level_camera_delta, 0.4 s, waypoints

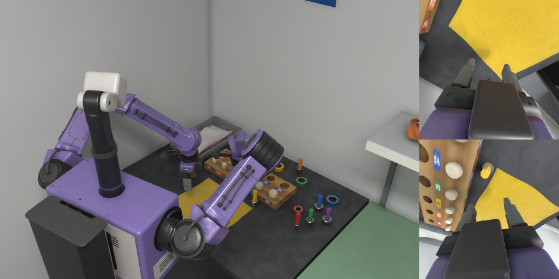R 89 1072 1234, -2 99 11, -16 11 -98, 64. L -93 1071 1264, -2 99 11, -16 10 -98, 64. Base. Camera 1159, -1 57 82, 100 2 0

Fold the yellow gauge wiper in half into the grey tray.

R456520422489559502500 L497521510489559501500 B500500500
